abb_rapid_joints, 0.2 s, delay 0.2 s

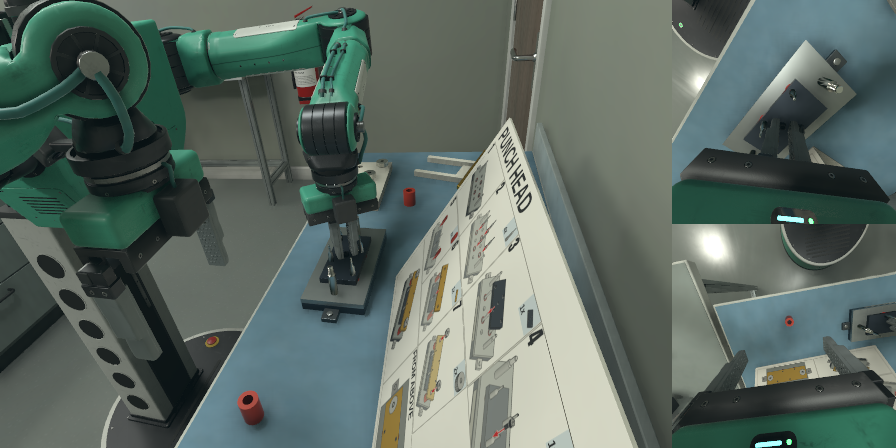R joints 102 70 -84 120 102 -103 51, 467 -350 213, 0 0 -100, 0 100 0, 110. L joints 92 12 -99 96 90 -81 -156, 529 -52 47, 0 -1 -100, 87 50 0, 14. Torso joints 603. Base. Camera 708 -582 454, -29 79 -54, 96 26 -13
T_ROB_R: MoveAbsJ [102.0,69.7,-84.1,119.5,102.3,-102.6,51.1], vmax, fine, tool0;
T_ROB_R: g_MoveTo 110.0;
T_ROB_L: MoveAbsJ [91.8,11.9,-98.9,96.1,90.5,-80.7,-156.0], vmax, fine, tool0;
T_ROB_L: g_MoveTo 13.6;
Set_torso [603.3];
Set_base [0.0,0.0,0.0];

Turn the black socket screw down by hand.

T_ROB_R: MoveAbsJ [101.7,69.9,-84.3,119.7,102.0,-102.3,51.1], vmax, fine, tool0;
T_ROB_L: MoveAbsJ [91.7,11.5,-99.3,96.2,89.7,-80.7,-105.2], vmax, fine, tool0;
Set_torso [606.7];
